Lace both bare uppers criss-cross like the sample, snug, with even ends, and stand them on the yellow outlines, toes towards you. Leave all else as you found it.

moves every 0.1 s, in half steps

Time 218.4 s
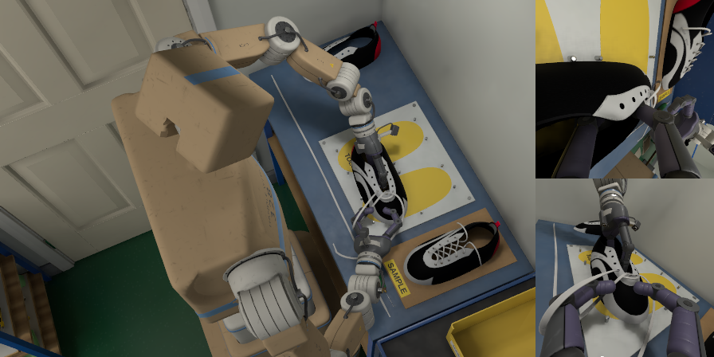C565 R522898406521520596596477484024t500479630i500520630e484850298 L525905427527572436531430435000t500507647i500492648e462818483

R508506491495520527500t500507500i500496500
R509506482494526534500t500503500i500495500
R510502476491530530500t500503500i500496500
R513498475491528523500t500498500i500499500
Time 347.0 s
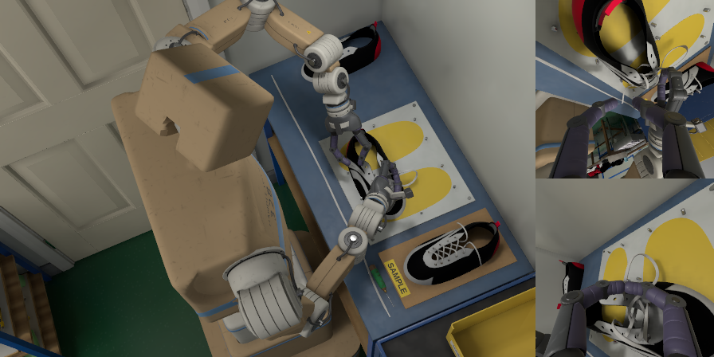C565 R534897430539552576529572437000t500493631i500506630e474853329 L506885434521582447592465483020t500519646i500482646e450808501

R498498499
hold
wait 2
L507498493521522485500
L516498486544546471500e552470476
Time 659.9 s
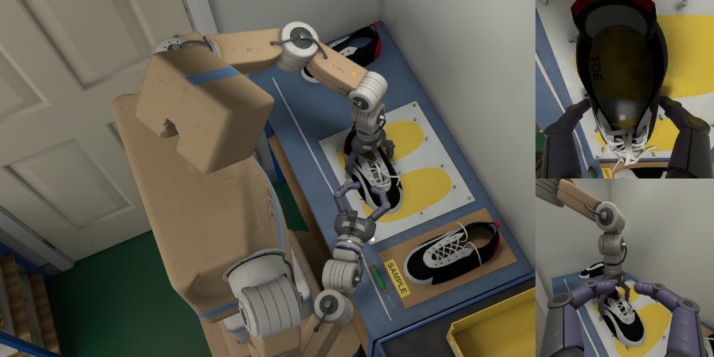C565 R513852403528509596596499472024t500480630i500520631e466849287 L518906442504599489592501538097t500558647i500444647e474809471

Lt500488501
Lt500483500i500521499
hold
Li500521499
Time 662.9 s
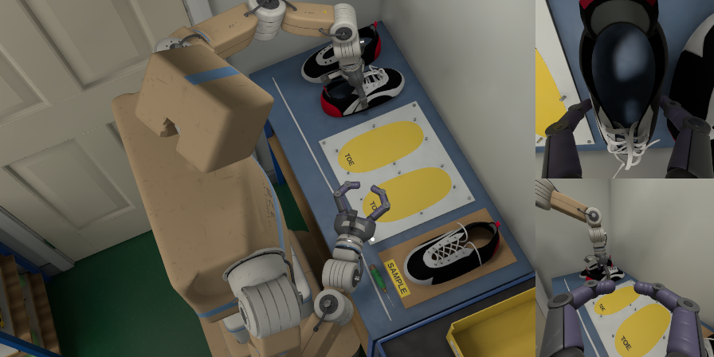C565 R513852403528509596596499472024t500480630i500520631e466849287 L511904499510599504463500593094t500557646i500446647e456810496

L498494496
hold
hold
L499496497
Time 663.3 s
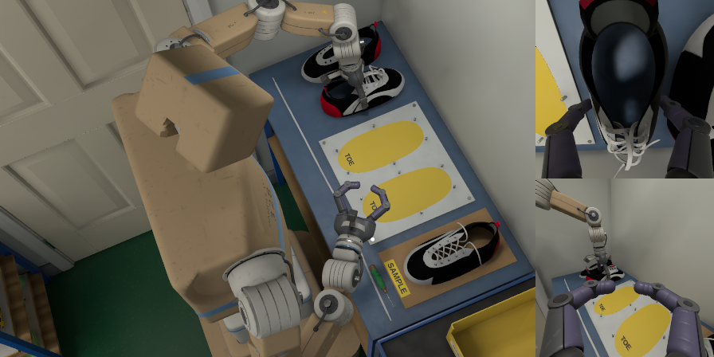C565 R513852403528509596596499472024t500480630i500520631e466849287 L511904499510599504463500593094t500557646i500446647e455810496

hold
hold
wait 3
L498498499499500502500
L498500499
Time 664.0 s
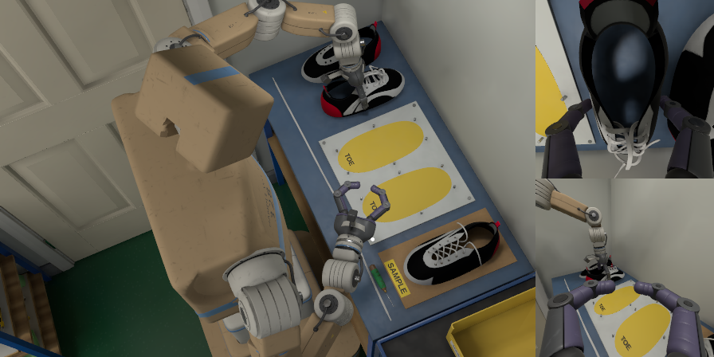C565 R513852403528509596596499472024t500480630i500520631e466849287 L511904499510599504463500593094t500557646i500446647e456810495

L499504497
L498506496
L498508496
L498508499
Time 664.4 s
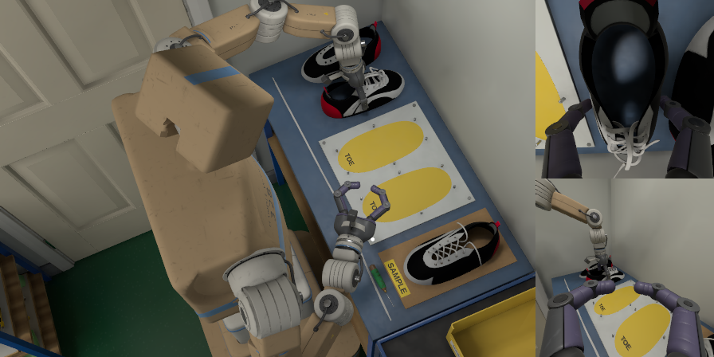C565 R513852403528509596596499472024t500480630i500520631e466849287 L511906499509599503463500593094t500557646i500446647e457811494

L498508499
L498508499
L497508498
L497508498
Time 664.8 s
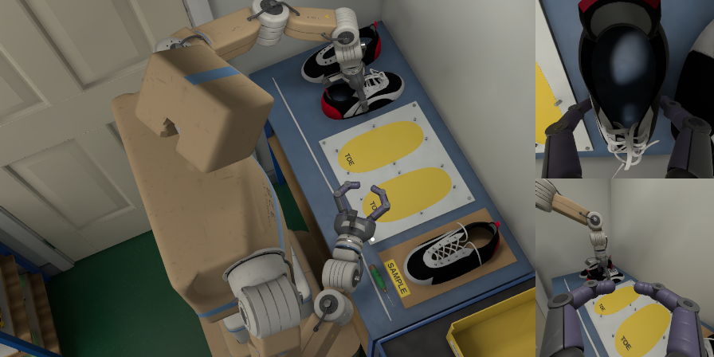C565 R513852403528509596596499472024t500480630i500520631e466849287 L511908499510599503463500593094t500557646i500446647e457812493

L497496498
hold
L498496499
hold
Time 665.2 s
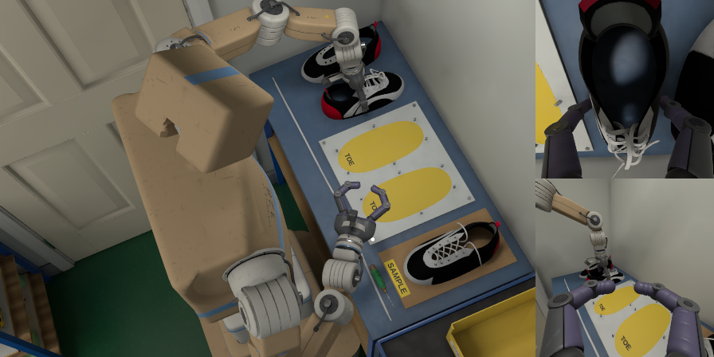C565 R513852403528509596596499472024t500480630i500520631e466849287 L511908499510599503463500593094t500557646i500446646e457812493

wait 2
Lt500491501i500513501
Lt500498500i500502500
Lt500502500i500498500
Lt500504500i500496500
Lt500507500i500492500
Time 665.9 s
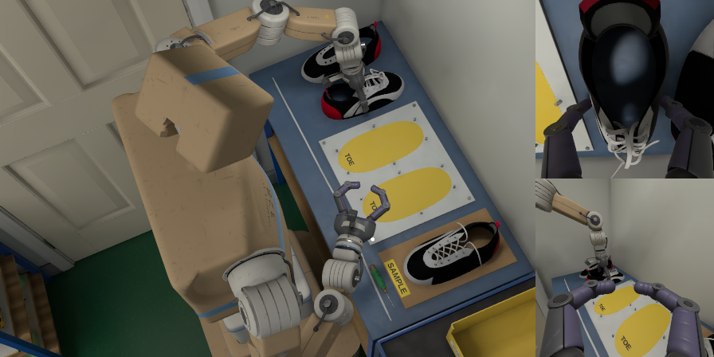C565 R513852403528509596596499472024t500480630i500520631e466849287 L511908499510599503463500593101t500561646i500443647e457812493

Lt500508500i500490500
Lt500504500i500493500
hold
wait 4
L497496498
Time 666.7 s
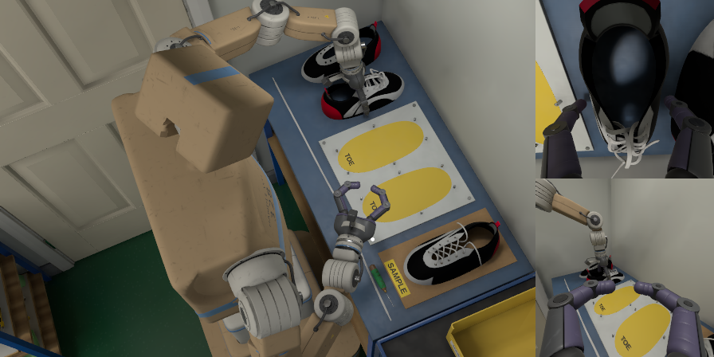C565 R513852403528509596596499472024t500480630i500520631e466849287 L511908499510599503463500593115t500566646i500435647e457812493

L497490498
L497476498
L498450499
L499426497
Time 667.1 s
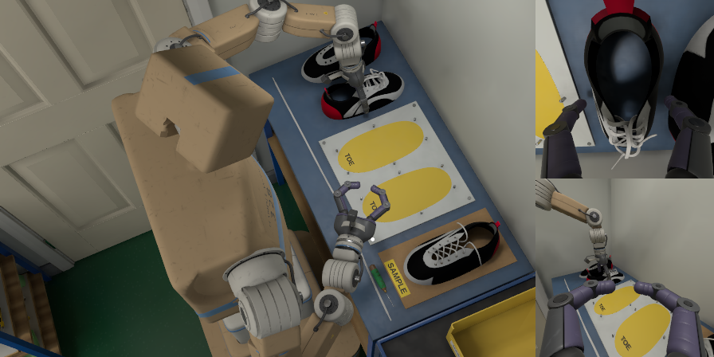C565 R513852403528509596596499472024t500480630i500520631e466849287 L511903499510599504463500593115t500566646i500435647e456810495

L498402499
L498402499e497448524
L498430499e503456514
L498460496e506470506
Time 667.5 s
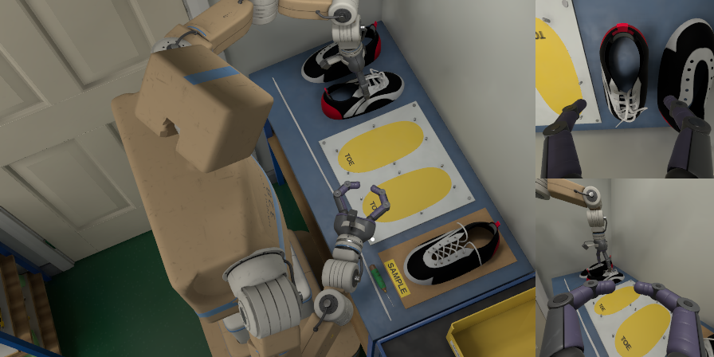C565 R513852403528509596596499472024t500480630i500520631e466849287 L511886499510599504463500593115t500566646i500435647e454801501

Le504488500
hold
L498498499
hold
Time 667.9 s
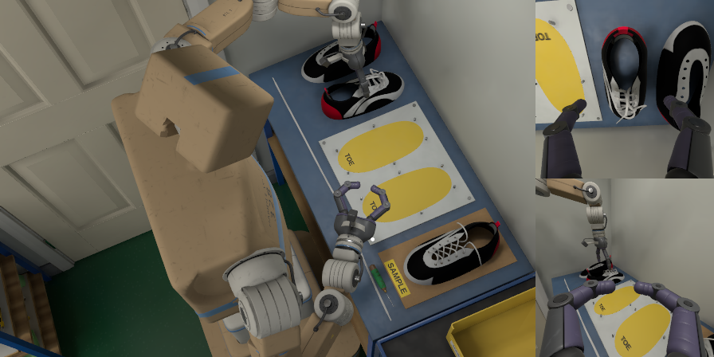C565 R513852403528509596596499472024t500480630i500520631e466849287 L511884499510599503463500593115t500566646i500435647e454799501

L512496488502504492500
L544492463513516471500
L572492441523528451500
L578494430529534438500
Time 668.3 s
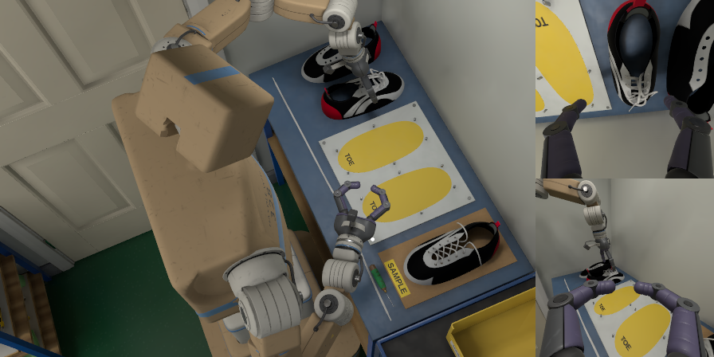C565 R513852403528509596596499472024t500480630i500520631e466849287 L519883493528596509473498596115t500566646i500435647e451801503

L569502430532536433500
L549506439528534435500
L533508454523528446500
L513502480515516467500
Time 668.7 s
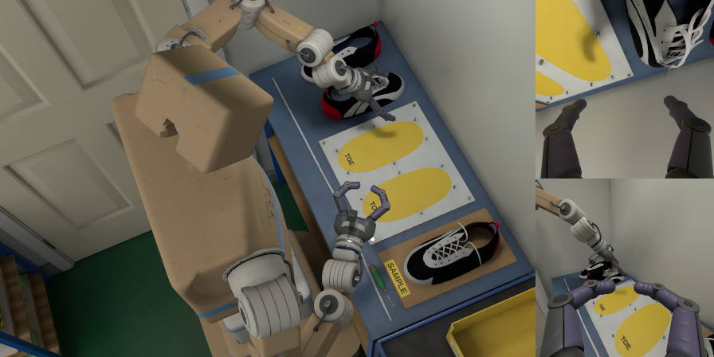C565 R513852403528509596596499472024t500480630i500520631e466849287 L532884481566573514493487599115t500566646i500435647e442811504

hold
hold
L499498497
L499498497e495510497
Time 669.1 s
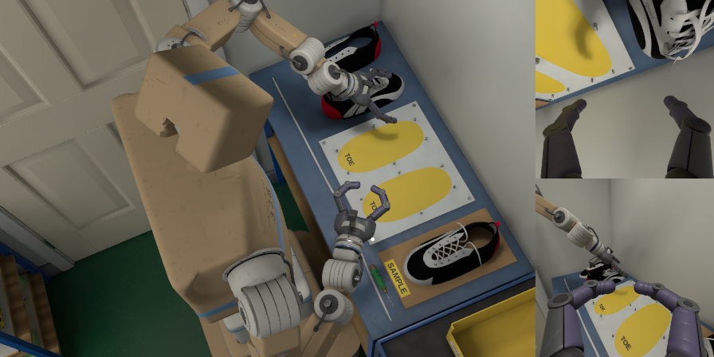C565 R513852403528509596596499472024t500480630i500520631e466849287 L532884480571569514495485599115t500566646i500435647e441812504

L499498497e482530491
Le471548487
Le467554482
Le466556475
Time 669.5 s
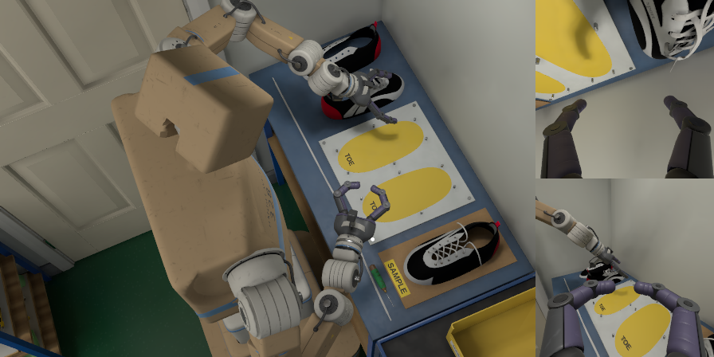C565 R513853403528509596596499472024t500480630i500520631e466850287 L532885480571569514495485599115t500566646i500435647e435820502

Le468556469
Le471558463
Le473556460
Le475556452
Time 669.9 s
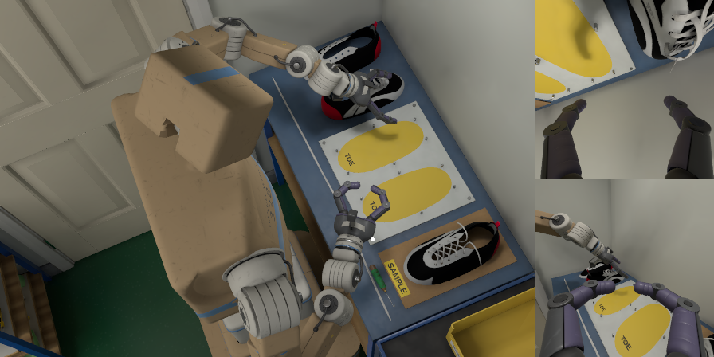C565 R513852403528509596596499472024t500480630i500520631e466850287 L532885480571569514495485599115t500566646i500435647e429832495

Le478554447
Le481554439
Le487550433
L500494500e492546429
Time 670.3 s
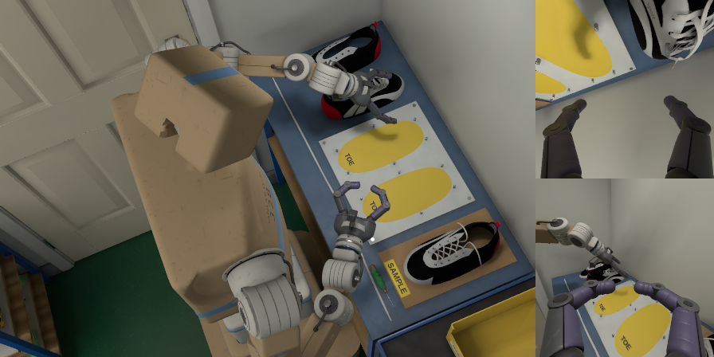C565 R513852403528509596596499472024t500480630i500520631e466849287 L532885480571569514495485599115t500566646i500435647e424843483

Le497542425
Le501538418
L498498499e502526436
Le502512466
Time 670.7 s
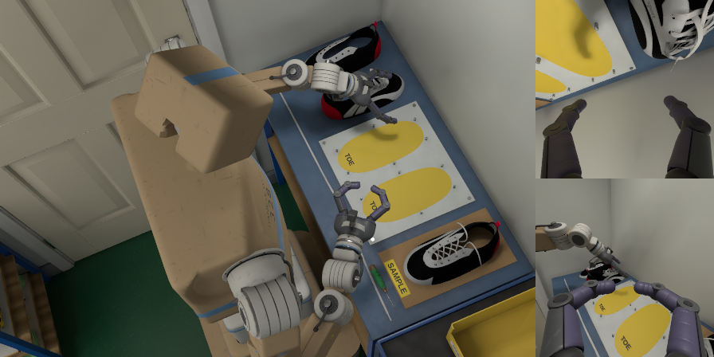C565 R513852403528509596596499472024t500480630i500520631e466850287 L533885480571569514495485599115t500566646i500435647e424850468

hold
hold
L479492539507476516500t500498500i500501500
L458490577511456535500t500494501i500507502
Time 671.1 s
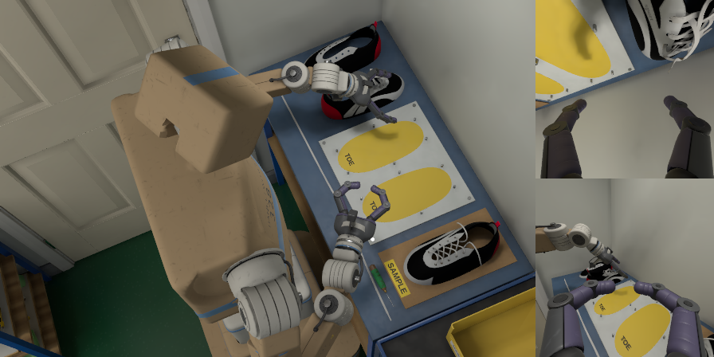C565 R513852403528509596596499472024t500480630i500520631e466850287 L531885483568571519490483598114t500566646i500435647e424850468

L447488599507450546500t500498500i500501500
L449488602500456547500t500494501i500508502
L451486606486466546500t500490502i500515502
L450486608475474545500t500486502i500521502
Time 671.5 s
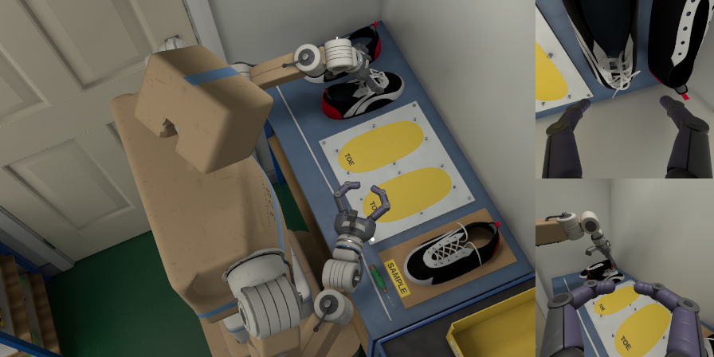C565 R513852403528509596596499472024t500480630i500520631e466850287 L521883505534588535468476592099t500558647i500443648e436846471

L449488602464482539500t500505499i500494498
L447486606463488534500
L444484611462490524500
L443482608463490518500
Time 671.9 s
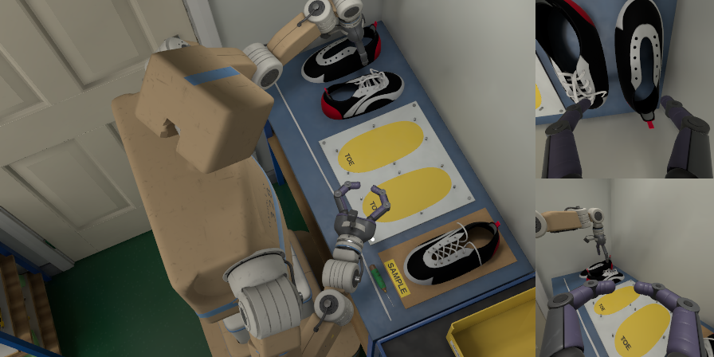C565 R513852403528509596596499472024t500480630i500520631e466850287 L510882526509599513463492593106t500562646i500440647e451833479

L462486566478494510500t500502500
hold
Lt500500499
Lt500499500
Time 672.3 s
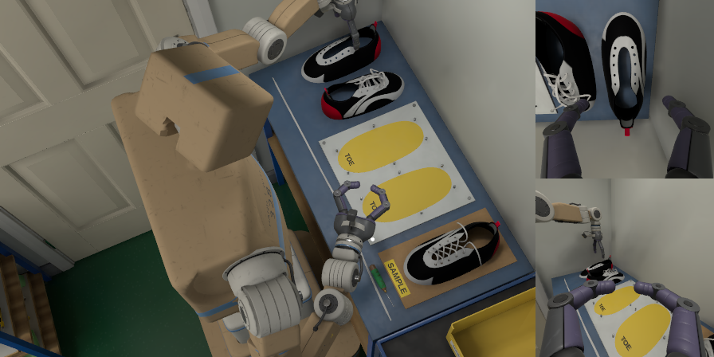C565 R513852403528509596596499472024t500480630i500520631e466849286 L505881535504600502461499592110t500564646i500438647e453824487

L499496497500500500500
L498498499
R498502499 L498502499
R498516499e497520505 L498514499e500514504
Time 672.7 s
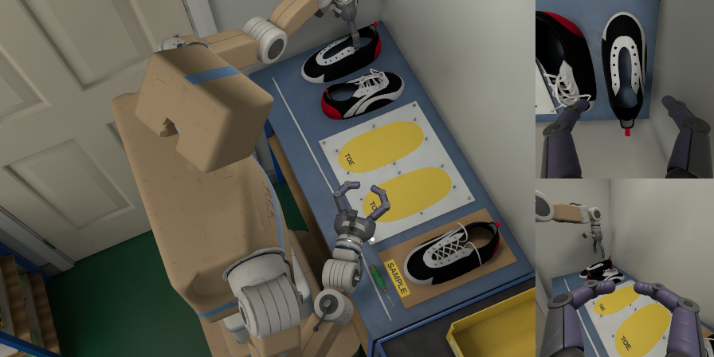C565 R513853403528509596596499472024t500480630i500520631e466849287 L506881535504600502461500592109t500563646i500438647e454823488

R499532497e494538506 L498530496e499528509
R499544497e494548506 L498544496e500536512
R499546497e494546506 L499544497e499530513
R497540498e496544507 L499538497e501528514
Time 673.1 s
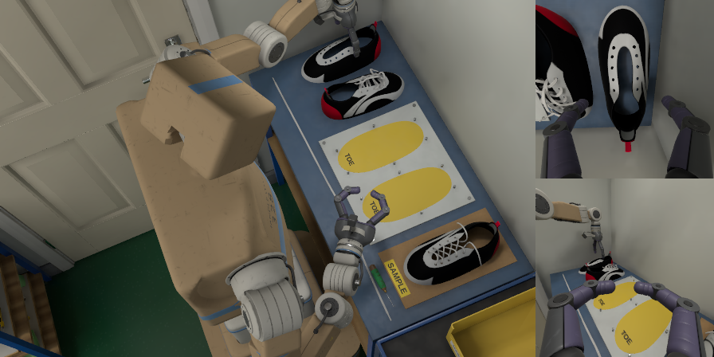C565 R513860403528509596596499472024t500480630i500520631e464858288 L505889535504600502461499592109t500563646i500437647e453830489

R498526496e497538505 L498524496e501520514
R499508497 Le502504513
hold
hold
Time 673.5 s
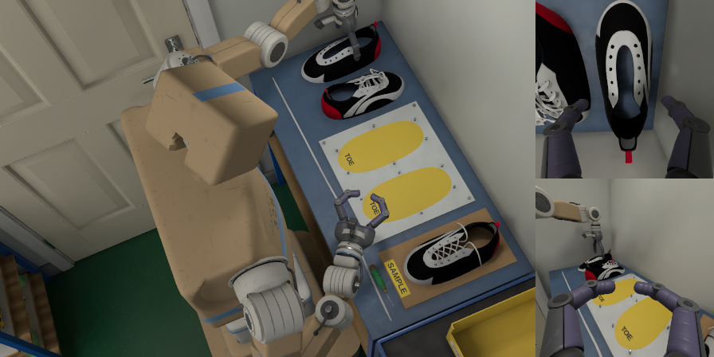C565 R513865403528509596596499472024t500480630i500520631e463863288 L506893535504600503461499592109t500563646i500437647e453833491

hold
hold
L497516498
L495536497
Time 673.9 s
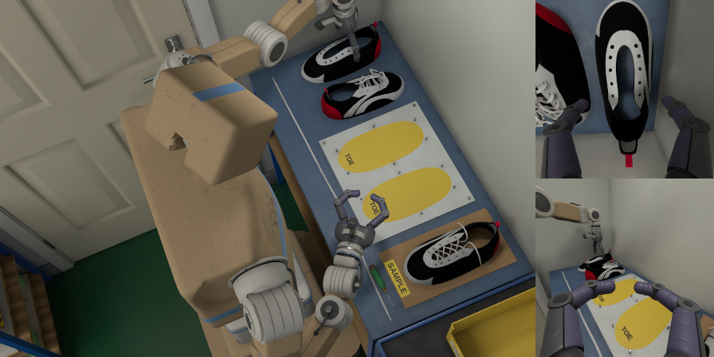C565 R513865403528509596596499472024t500480630i500520631e463863288 L505896535504600502461500592109t500563646i500437647e453832492

L495550497
L497552498
L499546497
L499536497
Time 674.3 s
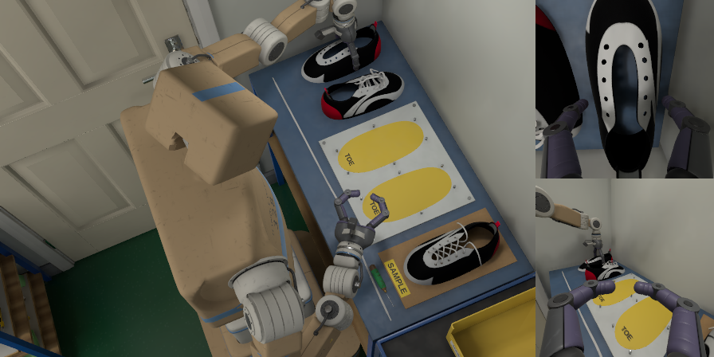C565 R513865403528509596596499472024t500480630i500520631e463863288 L505906535504600502461500592109t500563646i500437647e453831492

L499516497
hold
L498496496
Lt500494500i500506500
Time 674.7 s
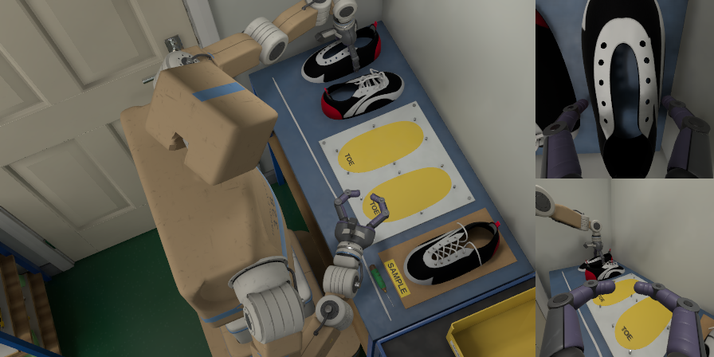C565 R513865403528509596596499472024t500480630i500520631e463863288 L505908535504600502461499592109t500563646i500438647e454831492

Lt500488500i500512500
hold
Lt500501500i500503501
Lt500497501i500511502
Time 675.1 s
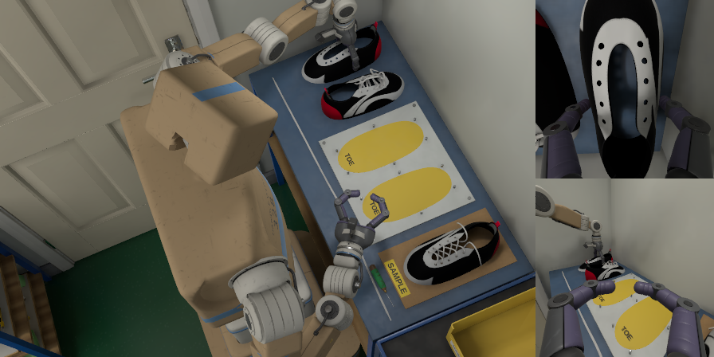C565 R513865403528509596596499472024t500480630i500520631e463863288 L505908535504600502461499592098t500558646i500443647e454831492

Lt500490501i500520501
Lt500487501i500520501
Lt500483500i500521499
Lt500483500
hold
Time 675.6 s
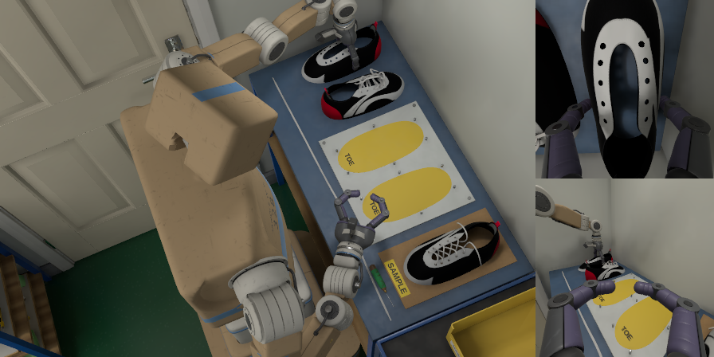C565 R513865403528509596596499472024t500480630i500520631e463863288 L505908535504600502461499592095t500556646i500445647e454831492

Li500522499
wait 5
L496496495
hold
hold
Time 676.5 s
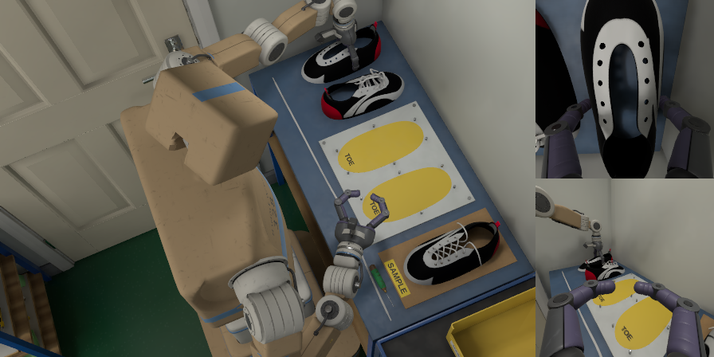C565 R513865403528509596596499472024t500480630i500520631e463863288 L505908535504600503461499592095t500556646i500445647e453831492

hold
R498492499e501494503 L498492496e505484503
R498480499e500482504 L498478496e506460509
R499462497e498466503 L499460497e507438511
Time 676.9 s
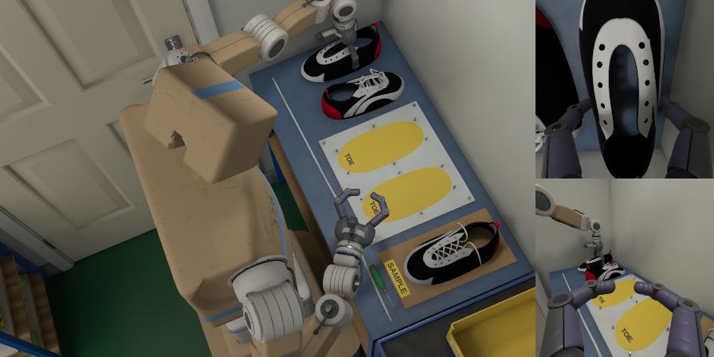C565 R513862403528509596596499472024t500480630i500520631e463861288 L505906535504600502461499592094t500556646i500445647e454828493

R498450496e500458504 L497446498e507430511
R498448496e500456504 L496444495e506432509
R499454497e500456504 L496452495e509436505
R499470497e500466504 L498468496e509450501
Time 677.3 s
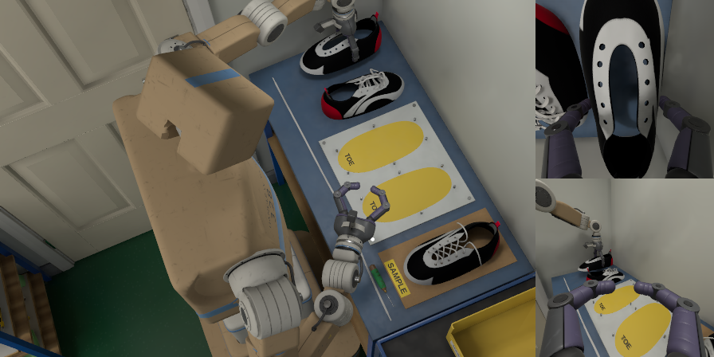C565 R513853403528509596596499472024t500480630i500520631e462852289 L505896535504600502461499592094t500556646i500445647e455815495

Le507472500
hold
hold
hold
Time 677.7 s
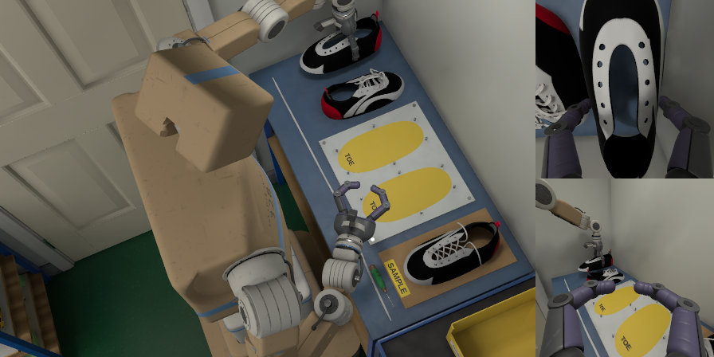C565 R513852403528509596596499472024t500480630i500520631e462850289 L505896535504600502461499592094t500556646i500445647e455811495

hold
hold
Le508486502
Le512476503
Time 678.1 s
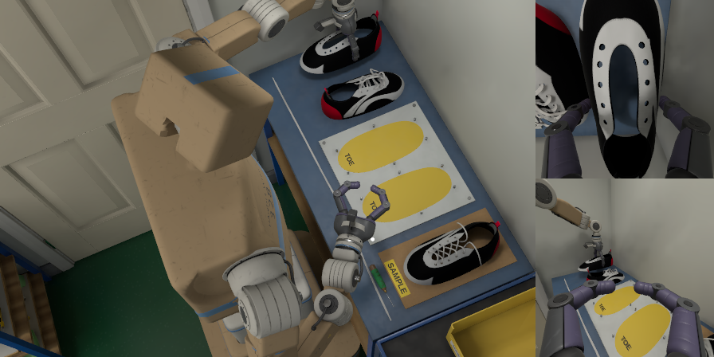C565 R513852403528509596596499472024t500480630i500520631e462850289 L505896535504600502461499592094t500556646i500445647e456811495

L500486493
L508462484e511468505
L514438473e515458507
L523420462
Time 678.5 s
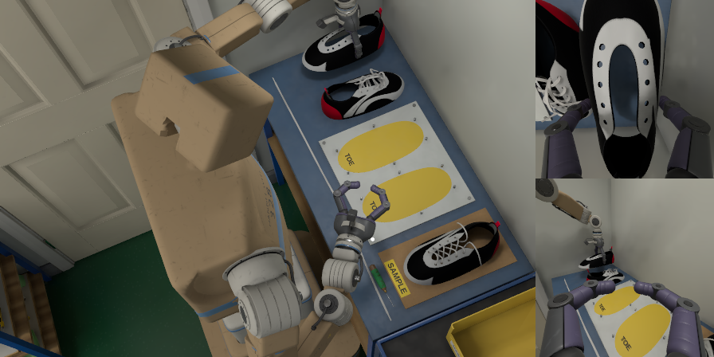C565 R513852403528509596596499472024t500480630i500520631e462850289 L508888532504600503461499592094t500556646i500445646e458804496

L532418452
L543422442
R499498497 L549432431
L553444417
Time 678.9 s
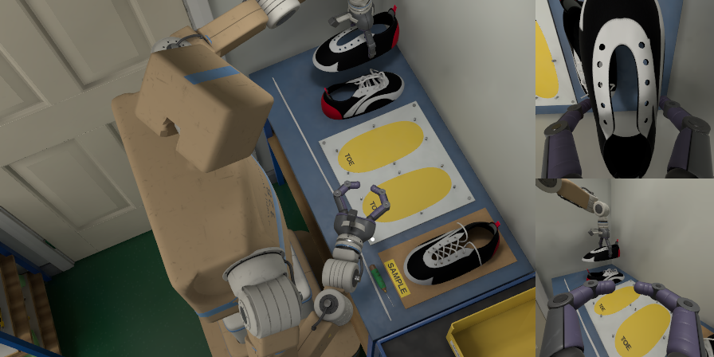C565 R513852403528509596596499472024t500480630i500520631e462850289 L517874520504600503461499592094t500556646i500445646e463797494

L551460405
L549476394
L547488388
L541504387
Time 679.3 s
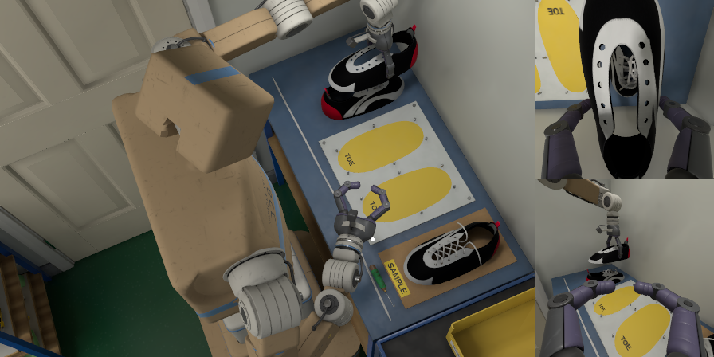C565 R513852403528509596596499472024t500480630i500520631e462850289 L526870502504600503461499592094t500556646i500445646e471796485

L537520386498496499500
L532536393498482499500
L529546398498466499500
L522554403500450500500
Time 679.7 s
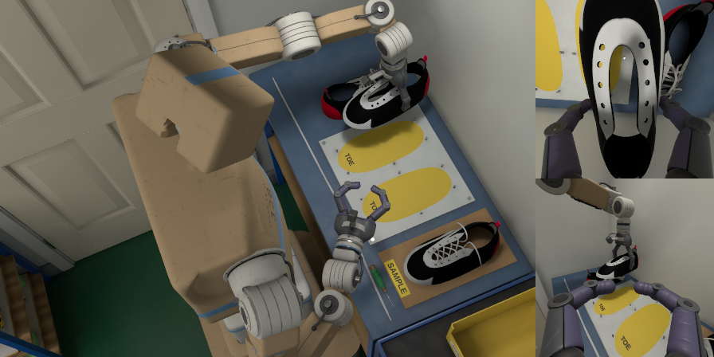C565 R513852403528509596596499472024t500480630i500520631e462850289 L534879477504600503446499584094t500556646i500445646e476802473

L511556406500438500500
L494552410501428498500
L480546418499422497500
L468544422499420497500e475572461
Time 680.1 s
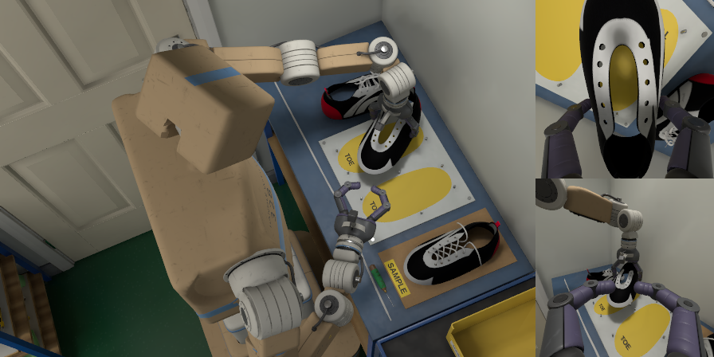C565 R513852403528509596596499472024t500480630i500520631e462850289 L534889461502600505415499552094t500556646i500445646e475813463

L463540426498420499500e471570459
L464536429500424500500
L468532434500430500500
L468530434501434498500
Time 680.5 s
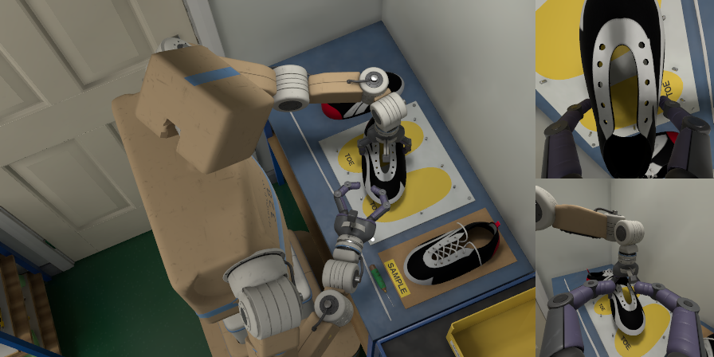C565 R513852403528509596596499472024t500480630i500520631e462850289 L526898445499600505400499495094t500556646i500445646e469826454

L469524439501440498500
L473518448500452500500
L478512463500464500500e488514481
L488506481500480500500e497502493
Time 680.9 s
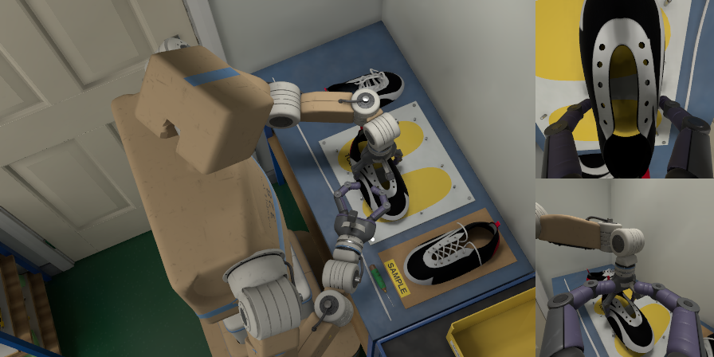C565 R513852403528508596596499472024t500480630i500520631e462850289 L521902435498600505407500464094t500556646i500445646e464833447

L494500494e504496500
hold
hold
hold
hold
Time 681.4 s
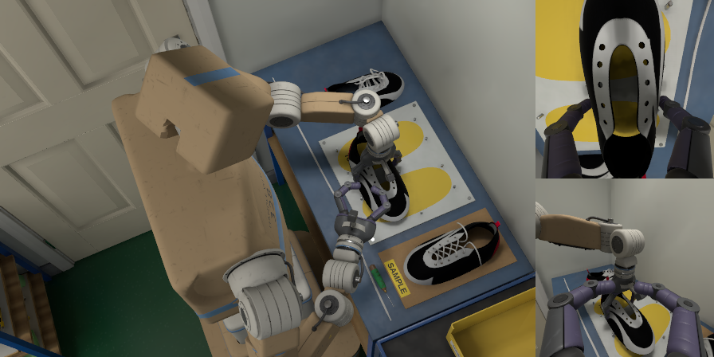C565 R513852403528508596596499472024t500480630i500520631e462850289 L521902435497600505407499463094t500556646i500445646e464833447

hold
L498498503
L497498505
L498496503500498500500
hold
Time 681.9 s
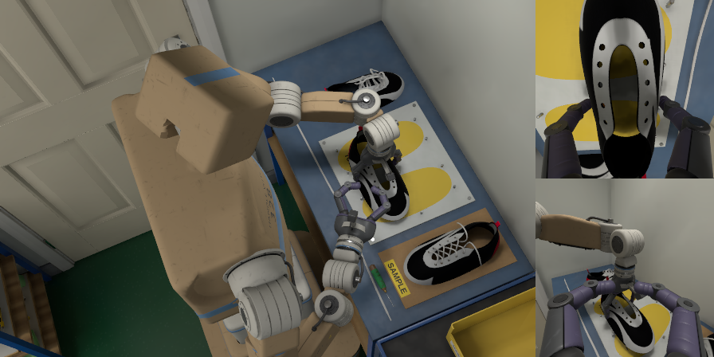C565 R513852403528509596596499472024t500480630i500520631e462850289 L521902435497600505407499462094t500556646i500445646e464833448

L497496501
hold
L497500501
L497504501504500500500
L497506501
